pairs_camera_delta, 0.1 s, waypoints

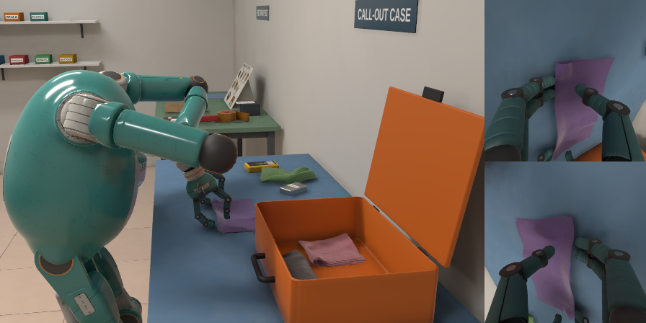R -70 168 1577, 43 86 29, -90 45 0, 31, tips 0 -25 145, 12 23 146, -12 23 147. L -94 115 1758, 43 85 30, 89 -46 2, 30, tips 0 24 146, 12 -23 147, -12 -23 147. Base. Camera 1419, -1 -96 -27

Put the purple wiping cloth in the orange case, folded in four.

R: position x=-2 y=-1 z=+0 rotation rx=-0.1 ry=-0.3 rz=-0.6 grip=-1 thumb thumb_x=+0 thumb_y=+0 thumb_z=+0 index index_x=+0 index_y=+1 index_z=+0 middle middle_x=+0 middle_y=+0 middle_z=+0 | L: position x=-2 y=-1 z=-1 rotation rx=+0.1 ry=+0.3 rz=+0.3 grip=+1 thumb thumb_x=+0 thumb_y=+1 thumb_z=+0 index index_x=+0 index_y=+0 index_z=-1 middle middle_x=+0 middle_y=+0 middle_z=+0 | base forward=+0 left=+0 turn_left=+0.0
